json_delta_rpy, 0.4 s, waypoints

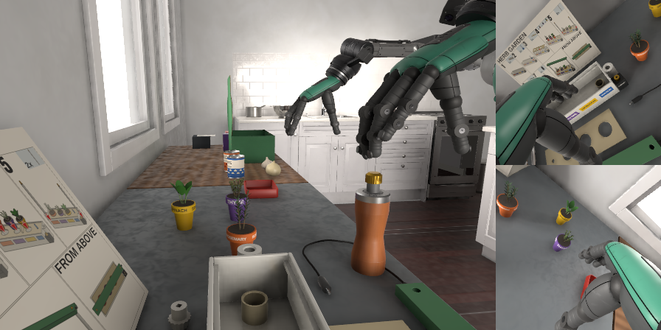R 468 -387 221, 0 0 -100, 100 0 0, 96, tips 15 -12 123, 21 106 124, 4 106 125, -13 107 122, -28 104 102. L 461 46 244, 0 0 -100, -100 0 0, 96, tips 15 12 123, 21 -106 124, 4 -106 125, -13 -107 122, -28 -104 102. Base. Camera 679 413 299, -5 -98 -20, -100 6 -1

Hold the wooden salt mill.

{"right": {"position": {"x": 1.4, "y": 1.1, "z": -63.5}, "rotation": {"roll": -0.1, "pitch": 0.7, "yaw": 0.0}}, "left": {"position": {"x": 0.7, "y": 0.2, "z": -65.2}, "rotation": {"roll": 0.0, "pitch": 0.7, "yaw": 0.0}}}
